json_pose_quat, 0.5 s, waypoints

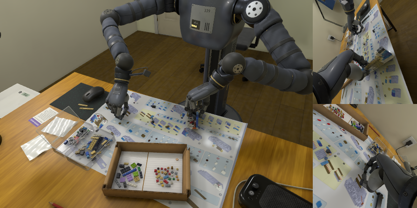R 633 -42 7, 6 2 -100, 93 37 6, 4, tips 18 32 107, 18 59 109, 6 44 67, -10 41 59, -21 40 54. L 494 225 60, 21 14 -97, -54 84 0, 4, tips 15 -37 124, 23 -55 125, 7 -57 125, -10 -42 56, -22 -42 51. Camera 1018 526 611, -56 -54 -64, -65 76 -7
{"right": {"position": [0.633, -0.042, 0.007], "rotation": [0.019, 0.559, 0.829, 0.023], "gripper": 0.004, "thumb": [0.018, 0.032, 0.107], "index": [0.018, 0.059, 0.109], "middle": [0.006, 0.044, 0.067], "ring": [-0.010, 0.041, 0.059], "little": [-0.021, 0.040, 0.054]}, "left": {"position": [0.494, 0.225, 0.060], "rotation": [0.123, -0.280, 0.951, 0.036], "gripper": 0.004, "thumb": [0.015, -0.037, 0.124], "index": [0.023, -0.055, 0.125], "middle": [0.007, -0.057, 0.125], "ring": [-0.010, -0.042, 0.056], "little": [-0.022, -0.042, 0.051]}}

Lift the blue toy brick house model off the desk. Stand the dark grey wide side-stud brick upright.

{"right": {"position": [0.634, -0.044, 0.009], "rotation": [0.162, 0.546, 0.818, -0.079], "gripper": 0.000, "thumb": [0.017, 0.034, 0.105], "index": [0.019, 0.054, 0.107], "ring": [-0.010, 0.041, 0.060]}, "left": {"position": [0.492, 0.233, 0.066], "rotation": [0.115, -0.448, 0.884, 0.059], "gripper": 0.000, "thumb": [0.017, -0.060, 0.115], "index": [0.021, -0.045, 0.121], "middle": [0.005, -0.045, 0.120], "little": [-0.021, -0.041, 0.051]}}
